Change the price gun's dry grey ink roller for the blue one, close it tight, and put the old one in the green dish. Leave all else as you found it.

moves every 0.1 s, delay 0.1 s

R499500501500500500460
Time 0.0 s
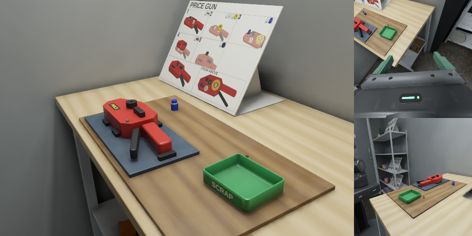C524 R539532276527567570591507458110e454431254

R497500505499500500460
R493501513498499500460
R487503525496498499500
R482505536493497499460
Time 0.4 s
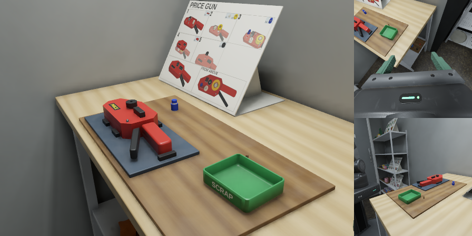C524 R537532279526568569591507459087e453431254

R478505543492496499462
R476505547492496499500
R476506548492496499500
R476506548492496499500
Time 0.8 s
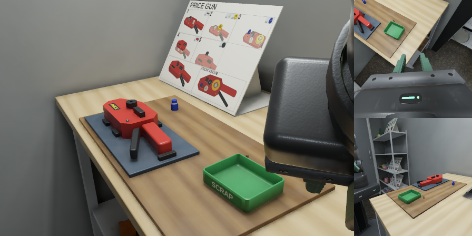C524 R528535298523575561593501463038e444430256

R476505548492495499500
R476505548492495499500
R476506548492495499500
R476506547492495500500
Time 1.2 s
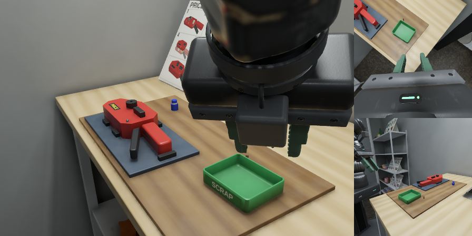C524 R520537317521582554595496469038e441430256

R476506547492495500500
R476506548492495500500
R476506548492495500500
R476506547492495500500
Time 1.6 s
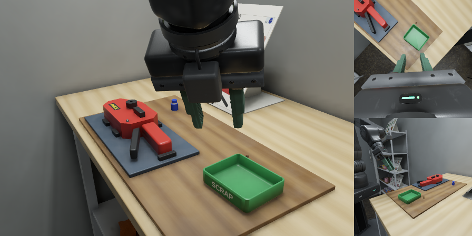C524 R509540340517589543597492478038e446430263

R476506547493495501500
R477505547493495501500
R477505547492495501500
R476506547492494501500
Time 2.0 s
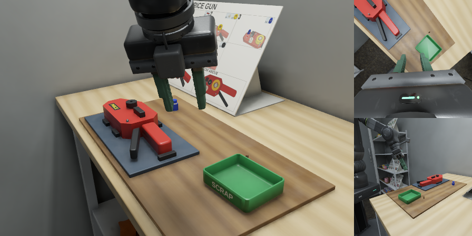C524 R499542361513593533599491486038e450432277

R476506547493494501500
R477505546493495501500
R477505546493495502500
R476505547493494502500
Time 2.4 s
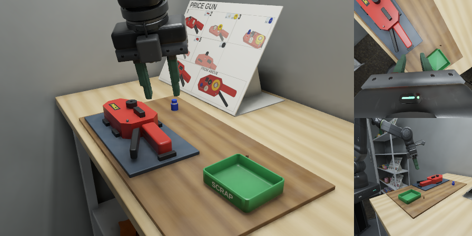C524 R489545382510597523599491495038e450438295

R476505547493494502500
R476504546493494502500
R477504546493494502500
R477505546493495502500
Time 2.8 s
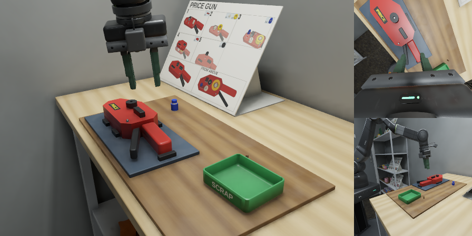C524 R480547402505599512600494505038e449447314

R477506544493495502500
R478507541494495502500
R483512534496496502500
R488520524497497502500
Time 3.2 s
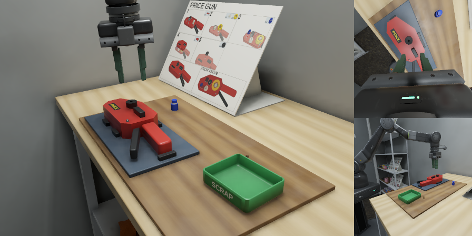C524 R470550422502600502599498513038e447462333

R493522513498498501500
R497519505
R499512501
hold
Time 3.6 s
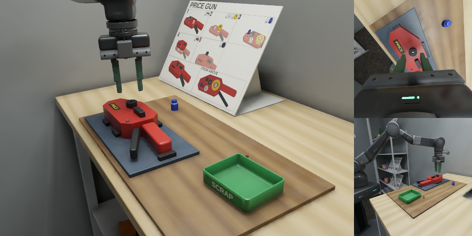C524 R468559427500600499599500515038e446472341

hold
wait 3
R501498498
hold
R500498498
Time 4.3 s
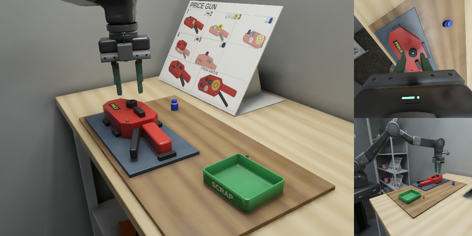C524 R468560427500600500599500515038e446473342

hold
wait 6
R501503498
R501507498500499500500
R500510499
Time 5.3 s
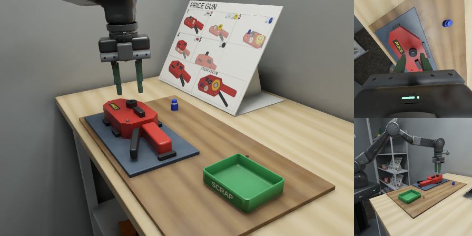C524 R468560427500600500599500515038e446473342

R500512499
R500513498
R500512498
R500508499
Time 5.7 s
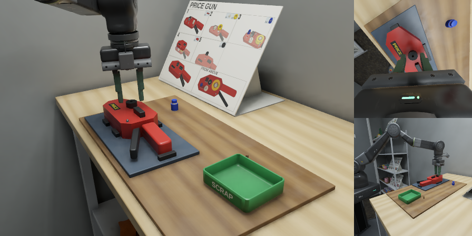C524 R468565427500600500599500516038e446474343

R500505499
hold
hold
R500498499500500501462
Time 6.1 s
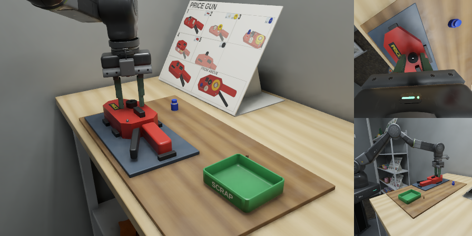C524 R468569427500600500599500516038e446475344

hold
hold
hold
hold
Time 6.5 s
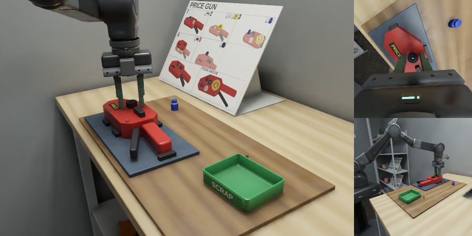C524 R468568427500600499599501516028e446476344

hold
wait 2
R500499498501482500500
R500499498501464500500
R501499499501453500500
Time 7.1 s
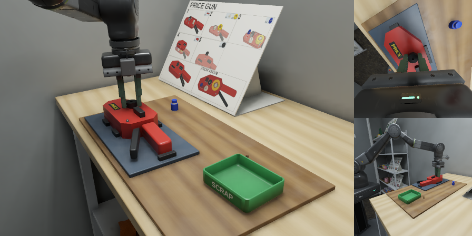C524 R468568427500600500597500526025e446475344

R501499499501447500500
R501499499501444500500
R500499499501444500500
R500499499501444500500
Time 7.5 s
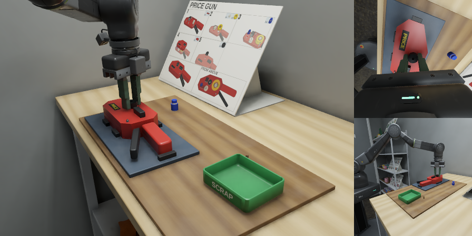C524 R468568427500600499553501585025e446475344

R500499499501444500500
R500499499501444500500
R500499499501444500500
R500499499501443501500
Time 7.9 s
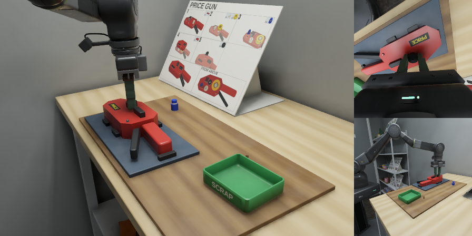C524 R468568427500600500473501596025e446475344

R500499499500443501500
R500499499500444501500
R500499499501444500500
R500499499500444500500
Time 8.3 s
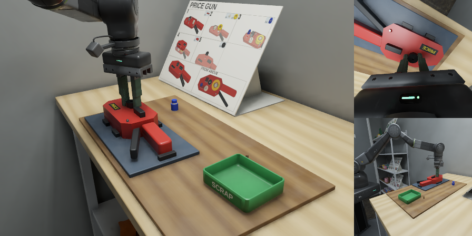C524 R468568427500600500410500544025e446475344

R500499498500444501500
R500499498500444501500
R500499498500444500500
R500499499500443500500
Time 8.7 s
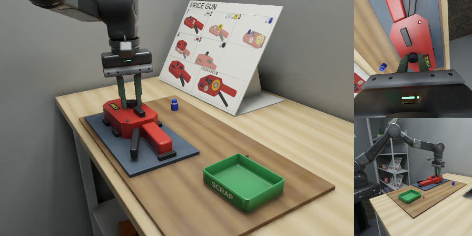C524 R468568427500600500407500463025e446475343

R501499499500443500500
R501499499500444500500
R500499498500444500500
R500499498500444500500
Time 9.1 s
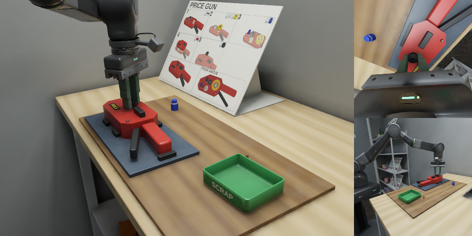C524 R468568427500600500465500406025e446475343

R500499498500444500500
R500499498500444500500
R500499498500444500500
R500499498500443500500
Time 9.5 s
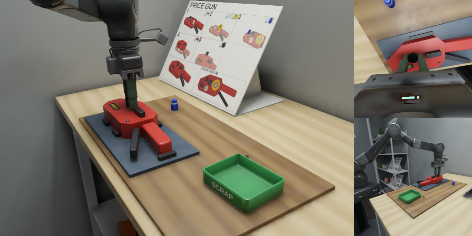C524 R468568427500600500546500411025e446475343

R501499499500446500511
R501499499500461500500
R501499499500480499500
R500499499500502500500
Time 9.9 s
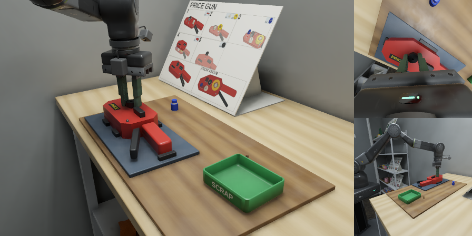C524 R468568427499600500594500465025e446475344

R500499499500521500500
R501499499500539499500
R500499498500550499500
R500499498500555500500
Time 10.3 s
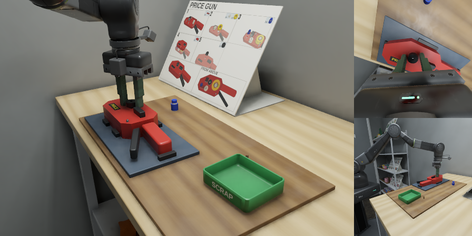C524 R468568427500600500582500442036e446475344

R500498499500556500500
R500498499500556500500
R500499499500556500500
R500499499500556500500
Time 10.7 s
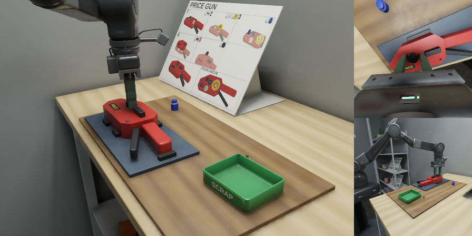C524 R468568427500600500523500403036e446475344

R500499498500557500500
R500499498500557500500
R500499499500556500500
R500499499500556500500
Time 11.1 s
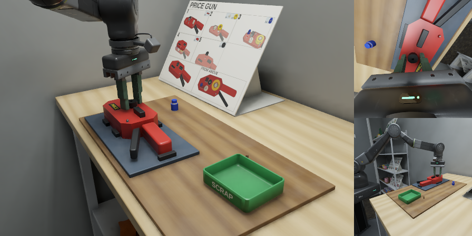C524 R468568427500600500435500424036e446475343

R500499499500556500500
R500499498500556500500
R501499498500556500500
R501499499500556500500
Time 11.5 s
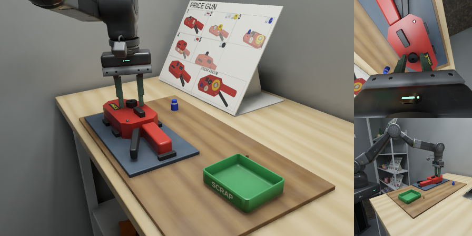C524 R468568427500600500400500497036e446475344

R500499499500556500500
R500499499500556500500
R500498499500556500500
R500498499501556500500
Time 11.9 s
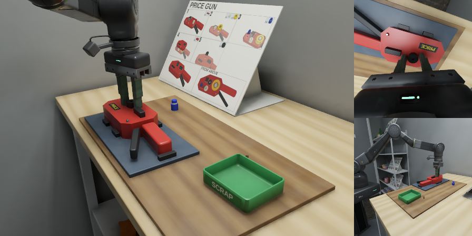C524 R468568427500600499423500564036e446475344

R500499498501556500500
R500499498500556500500
R500499499500557500500
R500499499500557500500
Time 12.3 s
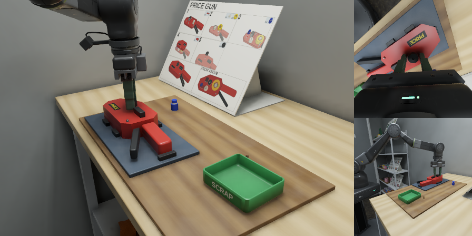C524 R468568427500600500496500600036e446475343

R500499498500556500500
R501499498500556500500
R501499499500554500464
R500499499501544500500
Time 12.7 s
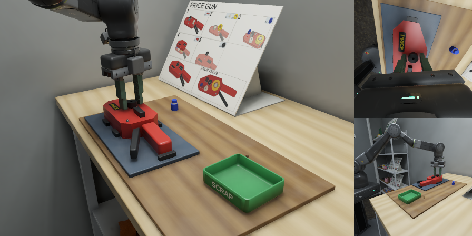C524 R468568427500600500579500562036e446475344

R500499499501532500500
R500498499500518500500
hold
hold
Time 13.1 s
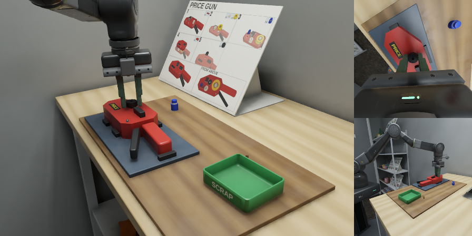C524 R468568427500600500599500517027e446475344

hold
hold
hold
R500499498500482500500
R500499498500464500500
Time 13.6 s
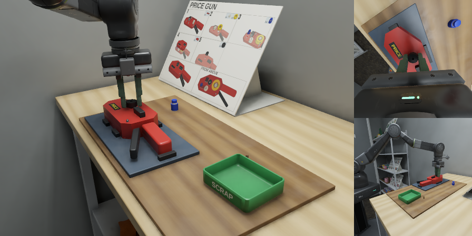C524 R468568427500600500598500519027e446475344

R500499498500453500500
R500499499500447500500
R500499499500444500500
R500499499500444500500
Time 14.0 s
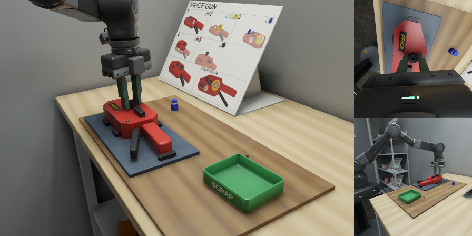C524 R468568427500600500561500579027e446475344

R500499499500444500500
R500499499500444500500
R500499498500444500500
R500499498500444500500
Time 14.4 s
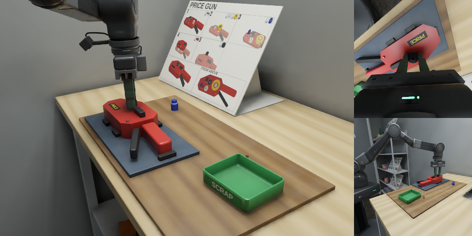C524 R468568427500600500483500599027e446475344

R500499498500444500500
R500499499500443500500
R500499499500443500500
R500499499500444500500
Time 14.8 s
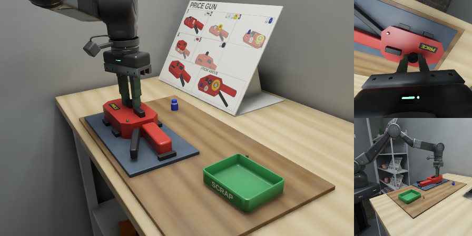C524 R468568427500600500421500562027e446475343

R501499499500444500500
R501499499500444500500
R500499498500444500500
R500499498500444500500
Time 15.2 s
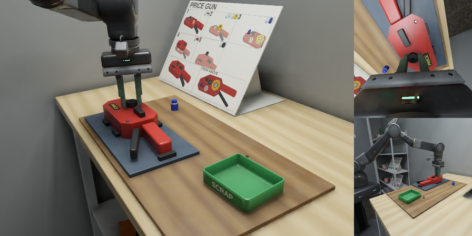C524 R468568427500600500401500483027e446475343

R500499498500444500500
R500499499500443500500
R500499499500443500500
R501499499500444500500
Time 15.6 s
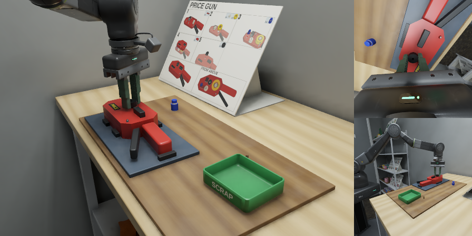C524 R468568427500600500456500410027e446475343

R501499499500444500500
R501499499500444500500
R500498498500444500500
R500498498500444500500
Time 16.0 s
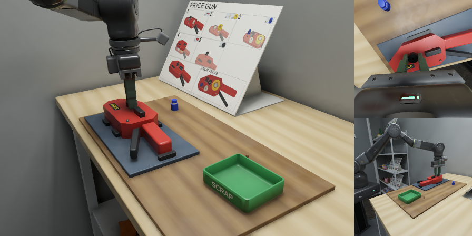C524 R468568427500600500536500407027e446475344

R500498498500444500500
R500498499500446500510
R500498499500461500500
R500499499500480500500
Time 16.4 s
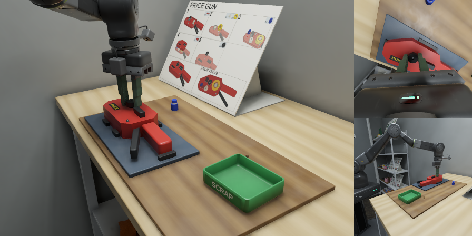C524 R468568427500600500589500454027e446475343

R500499499500502500500
R500499498500521500500
R501499498500538500500
R501499499500550500500
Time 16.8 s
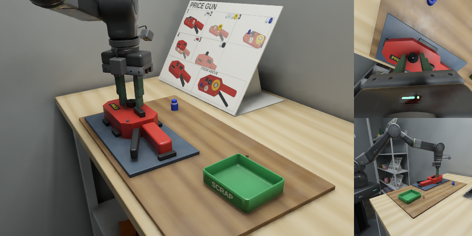C524 R468568427500600500587500450037e446475343

R500499499500555500500
R500499499500556500500
R500498498500556500500
R500499498500557500500
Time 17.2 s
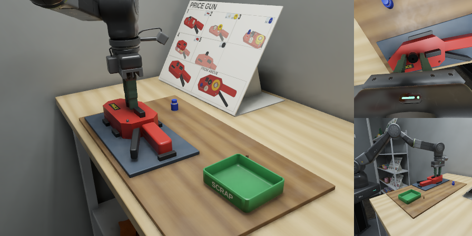C524 R468568427500600500524500403037e446475344

R500499499500557500500
R500499499500556500500
R500499499500556500500
R500499499500556500500
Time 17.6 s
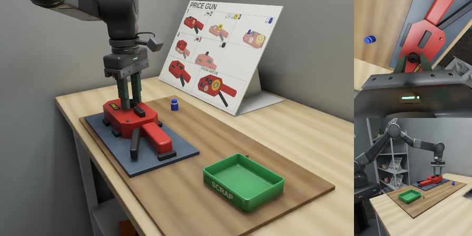C524 R468568427500600500443500418037e446475343

R500499499500556500500
R500499498500556500500
R500499498500556500500
R501499499500556500500
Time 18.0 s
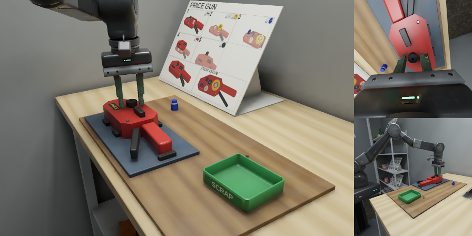C524 R468568427500600500401500487037e446475343

R501499499500556500500
R500499498500556500500
R500498498500556500500
R500498499500556500500
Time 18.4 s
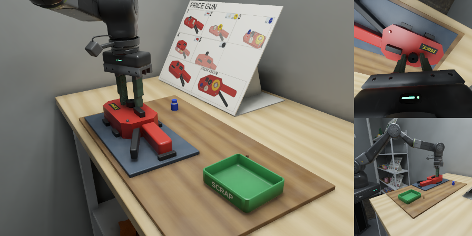C524 R468568427500600500423500564037e446475343

R500499499500556500500
R500500499500557500500
R500499499501557500500
R500499499501556500500
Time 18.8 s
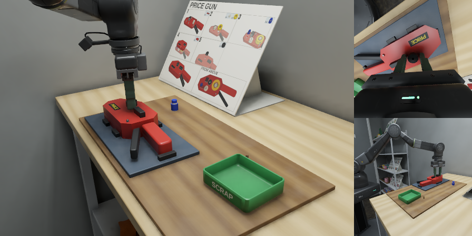C524 R468568427500600499486501599037e446475344

R500498498500556500500
R500499498500556500500
R501499499500556500500
R501499499501554500464
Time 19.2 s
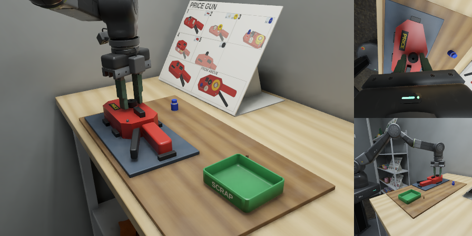C524 R468568427500600500564500577037e446475343

R500499499501545500500
R500498498500532500500
R500499498500517500500
R500499499500506500500
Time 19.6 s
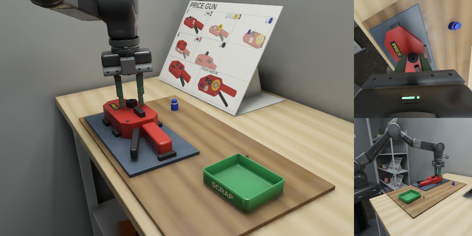C524 R468568427500600500598500518028e446475343

hold
hold
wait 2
R500499499500482500500
R500499499500464500500
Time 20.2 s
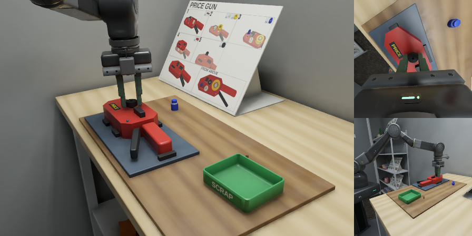C524 R468568427500600500599500516027e446475343

R500499499500453500500
R500499499500447500500
R500499499500444500500
R500499499500444500500
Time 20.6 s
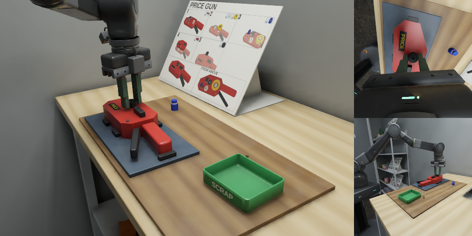C524 R468568427500600500569500572027e446475343

R500499498500444500500
R500499498500444500500
R500499498500444500500
R500499499500444500500
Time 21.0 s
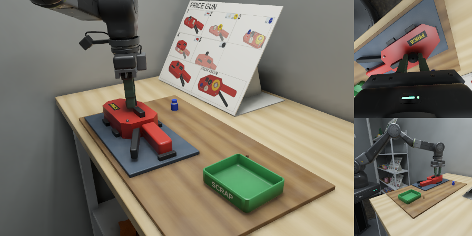C524 R468568427500600500483500599027e446475343

R500499498500444500500
R500499498500443500500
R500499498500443500500
R501499498500444500500
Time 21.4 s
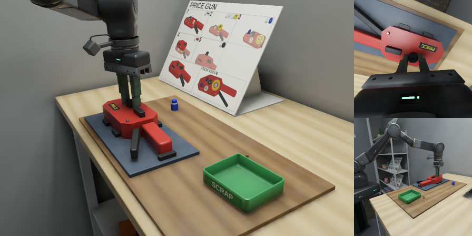C524 R468568427500600500415500553027e446475343

R501499498500444500500
R501499498500444500500
R500499499500444500500
R500499499500444500500
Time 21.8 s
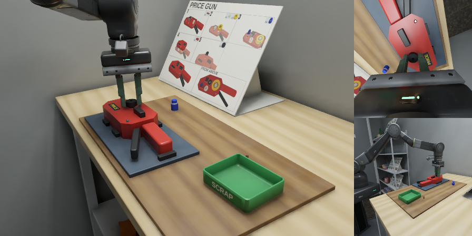C524 R468568427500600500401500483027e446475343

R500499499500444500500
R501499499500443500500
R501499499500443500500
R501499499500444500500
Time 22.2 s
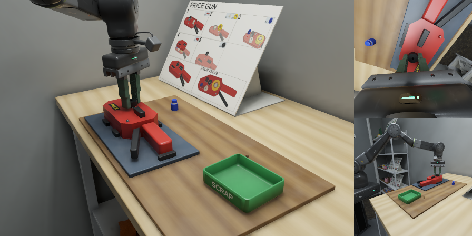C524 R468568427500600500456500410027e446475343

R500499499500444500500
R500499499500444500500
R500499499500444500500
R500499499500444500500
